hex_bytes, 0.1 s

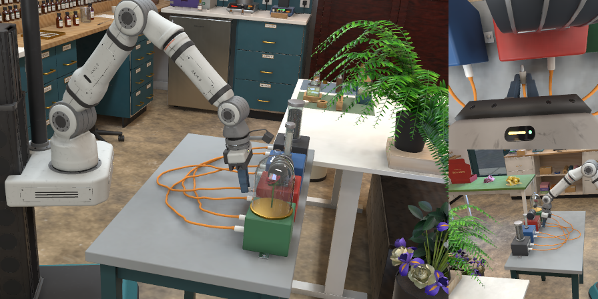R 97 642 1346, 21 98 -5, -22 0 -98, 12. Camera 687, 2 37 93, 100 -6 0

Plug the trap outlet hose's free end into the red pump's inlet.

8227FD7F1800800800FF8
